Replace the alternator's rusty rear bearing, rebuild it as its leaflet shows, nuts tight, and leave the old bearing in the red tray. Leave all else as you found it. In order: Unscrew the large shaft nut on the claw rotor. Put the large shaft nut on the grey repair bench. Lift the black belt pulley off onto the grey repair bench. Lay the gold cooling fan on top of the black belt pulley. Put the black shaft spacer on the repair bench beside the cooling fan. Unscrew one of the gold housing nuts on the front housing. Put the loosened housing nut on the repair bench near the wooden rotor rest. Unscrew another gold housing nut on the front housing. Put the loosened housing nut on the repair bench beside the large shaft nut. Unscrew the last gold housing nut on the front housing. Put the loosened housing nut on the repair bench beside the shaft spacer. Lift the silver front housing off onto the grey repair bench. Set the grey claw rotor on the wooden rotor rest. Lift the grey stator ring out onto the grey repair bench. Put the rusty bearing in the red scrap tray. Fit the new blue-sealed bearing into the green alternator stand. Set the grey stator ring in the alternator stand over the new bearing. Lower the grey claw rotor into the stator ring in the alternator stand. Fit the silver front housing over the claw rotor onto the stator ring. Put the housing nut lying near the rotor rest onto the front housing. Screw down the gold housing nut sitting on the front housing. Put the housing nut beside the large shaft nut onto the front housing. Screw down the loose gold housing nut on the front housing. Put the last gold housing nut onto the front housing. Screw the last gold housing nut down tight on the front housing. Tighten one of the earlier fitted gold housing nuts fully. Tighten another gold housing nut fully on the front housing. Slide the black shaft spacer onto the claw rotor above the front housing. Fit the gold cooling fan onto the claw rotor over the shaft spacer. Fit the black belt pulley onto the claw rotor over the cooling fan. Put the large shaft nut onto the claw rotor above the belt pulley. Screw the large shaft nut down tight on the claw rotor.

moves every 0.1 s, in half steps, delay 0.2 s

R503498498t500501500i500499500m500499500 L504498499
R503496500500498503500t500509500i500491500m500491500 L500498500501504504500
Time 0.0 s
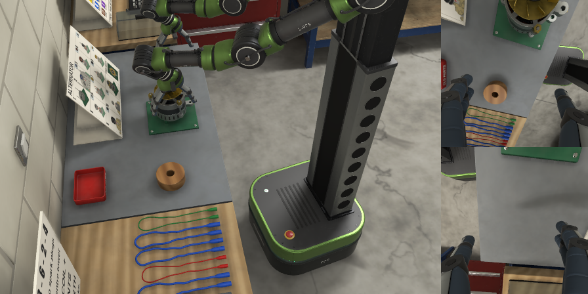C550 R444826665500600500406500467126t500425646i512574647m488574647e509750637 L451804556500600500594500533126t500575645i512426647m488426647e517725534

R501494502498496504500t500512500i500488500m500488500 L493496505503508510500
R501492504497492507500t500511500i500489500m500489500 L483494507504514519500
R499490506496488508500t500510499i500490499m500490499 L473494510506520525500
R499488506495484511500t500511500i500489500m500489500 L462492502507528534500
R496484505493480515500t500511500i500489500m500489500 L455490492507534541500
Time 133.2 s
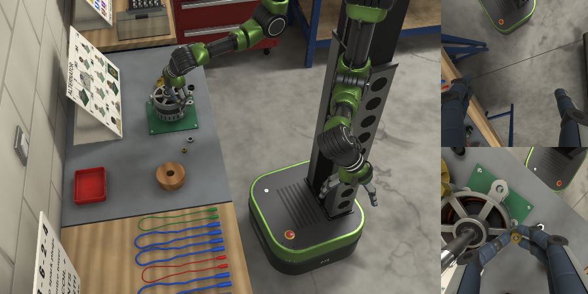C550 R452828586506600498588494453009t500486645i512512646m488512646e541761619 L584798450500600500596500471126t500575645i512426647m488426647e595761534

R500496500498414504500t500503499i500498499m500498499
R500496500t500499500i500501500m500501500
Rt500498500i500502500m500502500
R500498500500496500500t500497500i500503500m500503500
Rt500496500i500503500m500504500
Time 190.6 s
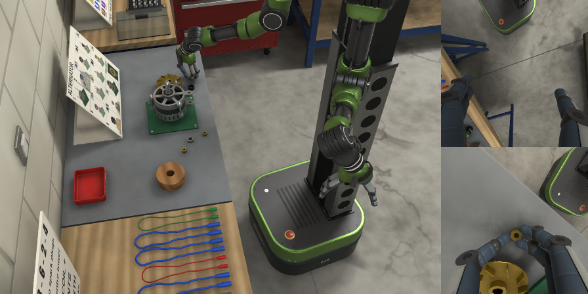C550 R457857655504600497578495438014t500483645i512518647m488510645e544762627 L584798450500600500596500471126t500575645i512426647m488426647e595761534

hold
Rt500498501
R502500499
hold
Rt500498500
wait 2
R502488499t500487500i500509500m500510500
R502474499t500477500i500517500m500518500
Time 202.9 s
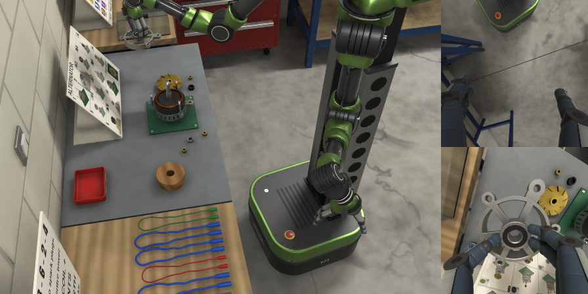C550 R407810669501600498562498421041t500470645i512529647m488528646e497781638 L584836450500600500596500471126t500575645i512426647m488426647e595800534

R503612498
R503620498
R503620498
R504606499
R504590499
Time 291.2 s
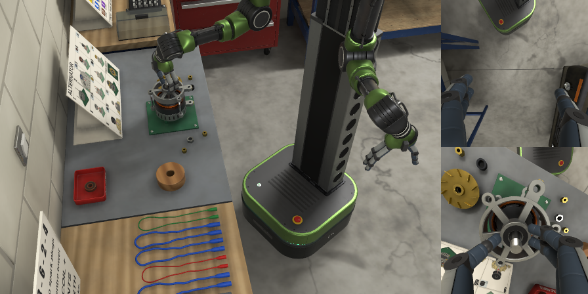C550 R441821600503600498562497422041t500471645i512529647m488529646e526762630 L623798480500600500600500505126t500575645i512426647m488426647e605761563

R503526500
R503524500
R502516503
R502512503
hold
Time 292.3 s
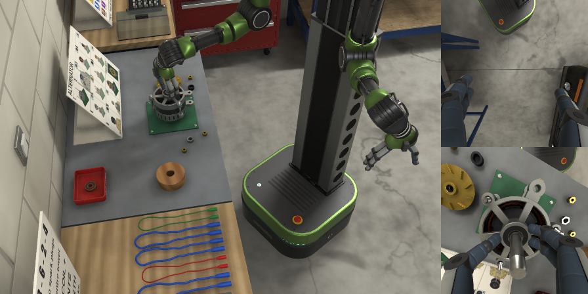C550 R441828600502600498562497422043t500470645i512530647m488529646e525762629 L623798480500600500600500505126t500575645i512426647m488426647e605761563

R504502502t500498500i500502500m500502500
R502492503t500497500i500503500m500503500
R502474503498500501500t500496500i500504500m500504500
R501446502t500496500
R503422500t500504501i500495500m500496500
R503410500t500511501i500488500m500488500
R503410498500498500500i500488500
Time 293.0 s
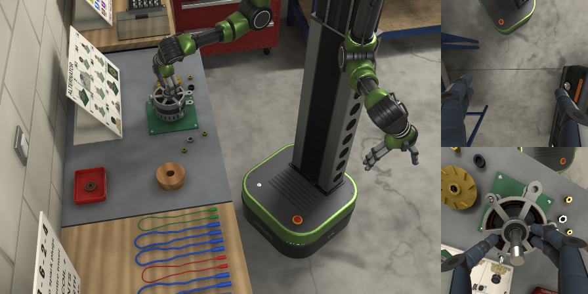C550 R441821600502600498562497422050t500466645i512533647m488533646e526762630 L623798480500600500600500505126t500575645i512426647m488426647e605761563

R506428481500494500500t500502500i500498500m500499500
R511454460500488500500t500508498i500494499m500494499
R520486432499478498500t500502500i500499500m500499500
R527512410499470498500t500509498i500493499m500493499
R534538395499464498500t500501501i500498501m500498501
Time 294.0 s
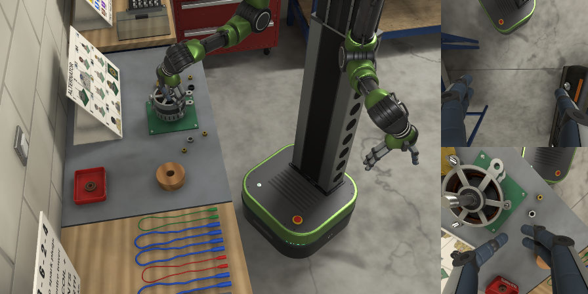C550 R449819571504600499584496446022t500480645i512519647m488520647e523761623 L623798480500600500600500505126t500575645i512426647m488426647e605761563

R526602415497472500500
R523608425497476500500
R517606444497482500500
R513596464497486500500
R509576481
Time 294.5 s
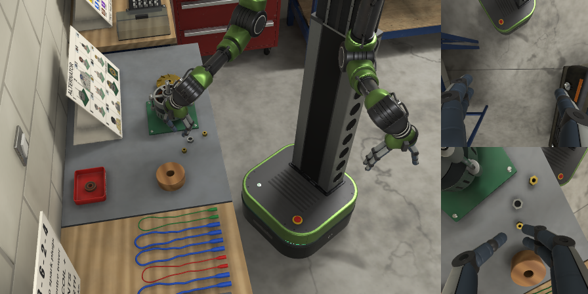C550 R454841553505600499593495464024t500479645i512520647m488520647e518758612 L623798480500600500600500505126t500575645i512426647m488426647e605761564

R504554492
R502530499
R501512502
hold
hold
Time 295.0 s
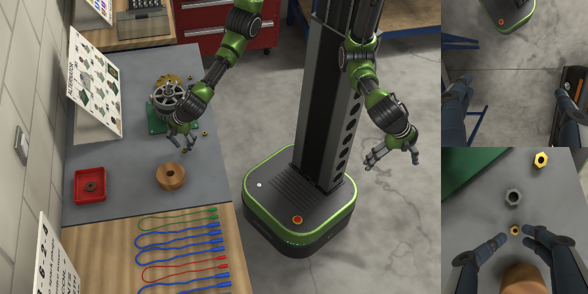C550 R455853550505600498594495467024t500479645i512520647m488520647e515755607 L623798480500600500600500505126t500575645i512426647m488426647e605761564

hold
hold
R500500503
hold
hold
R500500503
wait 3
R502502503
R502506503
R502512503
R501518502
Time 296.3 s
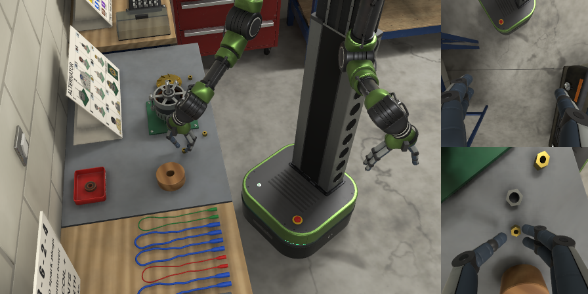C550 R455853551505600498594495467024t500479645i512520647m488520647e515755607 L623798480500600500600500505126t500575645i512426647m488426647e605761564

R501518502
R501518502t500504500i500496500m500495500
R501512502500502500500t500505500i500495500m500494500
Rt500505500m500494500
Rt500505500i500495500m500494500
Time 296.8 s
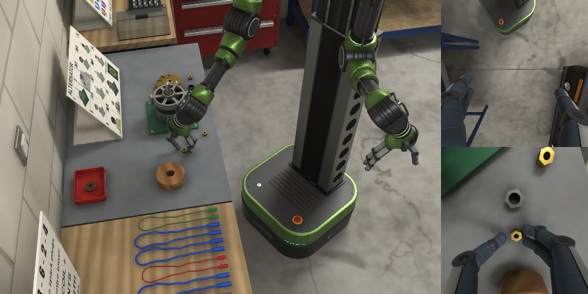C550 R455857551505600498594495467020t500481645i512518647m488518647e513754604 L623798480500600500600500505126t500575645i512426647m488426647e605761564

Rt500505500i500495500m500494500
R501500502500498500500t500505500i500495500m500494499
Rt500502499i500498499m500497499
Rt500507497i500495498m500494497
Rt500512494i500491496m500491495
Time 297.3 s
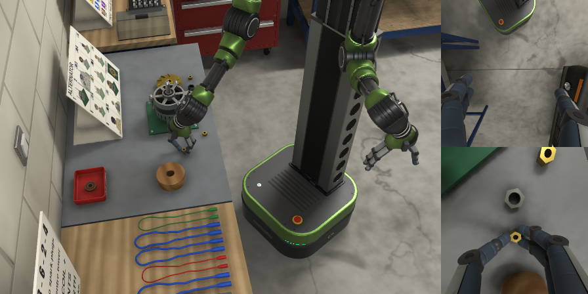C550 R455857551504600498594495467009t500486646i512513647m488511647e513754604 L623798480500600500600500505126t500575645i512426647m488426647e605761564

Rt500513494i500490496m500490495
Ri500490496m500490496
R500494503
R500486503
R499474506
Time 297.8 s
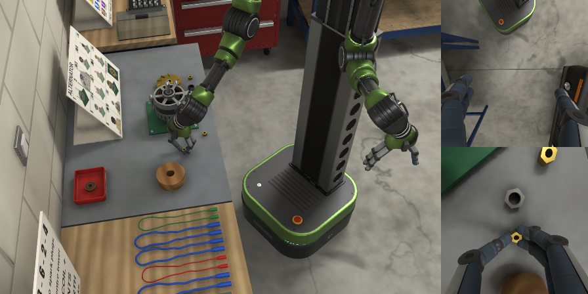C550 R455857550505600498594495467006t500488644i512512646m488510646e513754604 L623798480500600500600500505126t500575645i512426647m488426647e605761564

R497458507
R491438519500496500500
R480418531500490500500
R468408552500484500500
R455406571500478500500
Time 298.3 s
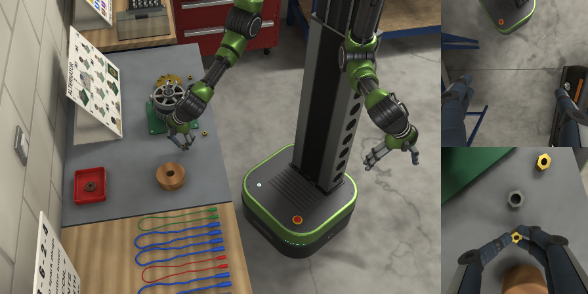C550 R454849552505600498595495468006t500488644i512512646m488510646e517757611 L623798480500600500600500505126t500575645i512426647m488426647e605761564

R445412585500474500500
R439420594500472500500
R434430601500470500500
R431438603501468502500
R429446607501468502500
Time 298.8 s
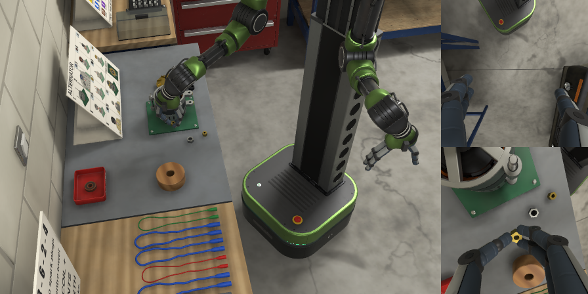C550 R443831568505600499599495485006t500488644i512512646m488510646e522761624 L623798480500600500600500505126t500575645i512426647m488426647e605761563

R429454607501466502500
R432466602501468502500
R442480590501472502500
R457496570501478502500
R471510545
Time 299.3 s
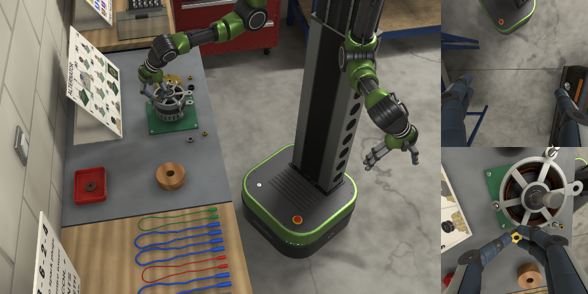C550 R428821590505600500600495509006t500488644i512512646m488510646e521761629 L623798480500600500600500505126t500575645i512426647m488426647e605761563

R486516525
R495512511500498500500
Ri500489495
hold
hold
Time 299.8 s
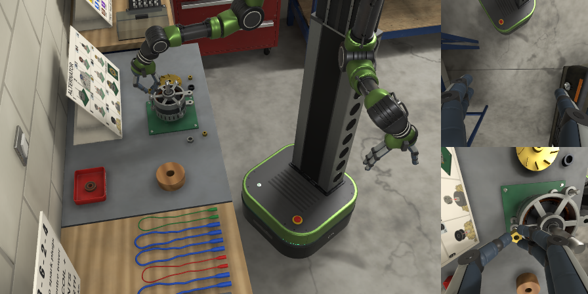C550 R423823597505600501599495516006t500488644i512512646m488510646e519761629 L623798480500600500600500505126t500575645i512426647m488426647e605761563

hold
hold
R503498500
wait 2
R502500499
R502504499
R502506499
R502508499
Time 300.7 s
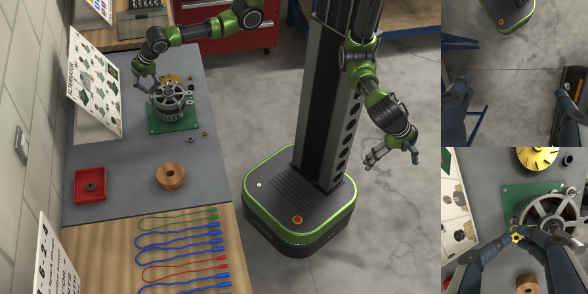C550 R423823597505600501599495516006t500488644i512512646m488510646e519761629 L623798480500600500600500505126t500575645i512426647m488426647e605761563

R503508500
R501508502
hold
hold
hold
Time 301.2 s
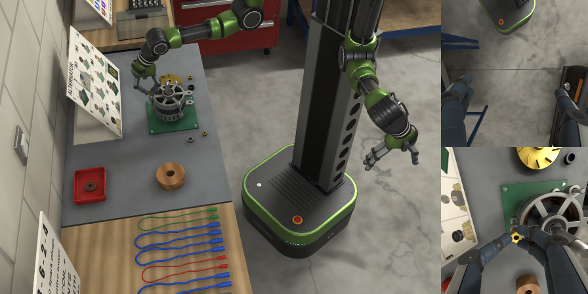C550 R423825597505600501599495516006t500488644i512512646m488510646e519761629 L623798480500600500600500505126t500575645i512426647m488426647e605761563

hold
R503502500
R503506500
R503510500
R501510502500506500500
R501506502500542500500
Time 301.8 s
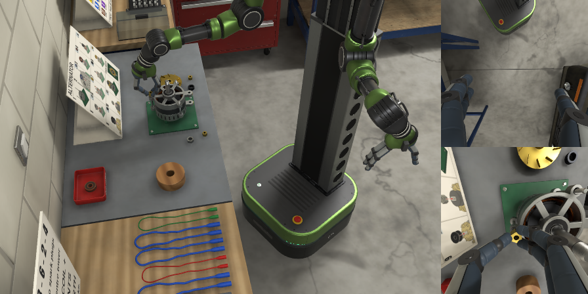C550 R423826597505600501599495516006t500488644i512512646m488510646e519761629 L623798480500600500600500505126t500575645i512426647m488426647e605761563

R501502504500582500500
R501500504500614500500t500512495i500492497m500490496
R502498506501632502500
R503498505503640500500
R503498505503642500500
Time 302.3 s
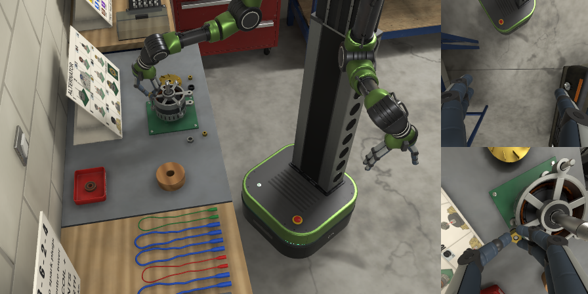C550 R423827597505600497592494461006t500487644i512511645m488510646e515760626 L623798480500600500600500505126t500575645i512426647m488426647e605761564

R505498504503642500500
R505498504501642502500
R505498504502642499500
R507498503502640499500t500511496i500493498m500492497
R504498502502604499500t500504499i500497499m500496499
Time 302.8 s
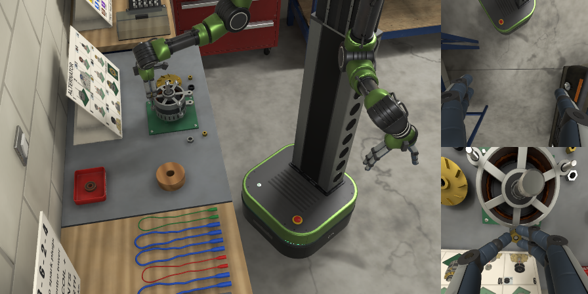C550 R424827598500600494512494401006t500488644i512511646m488510646e503755620 L623798480500600500600500505126t500575645i512426647m488426647e605761564

R504498502502556499500t500499500i500501500m500501500
R501498502502484499500t500498500i500502500m500502500
R500500500500424500500t500497500i500503500m500503500
R499500498500382500500t500496500i500504500m500504500
R500500500500364500500t500494500i500505500m500508500
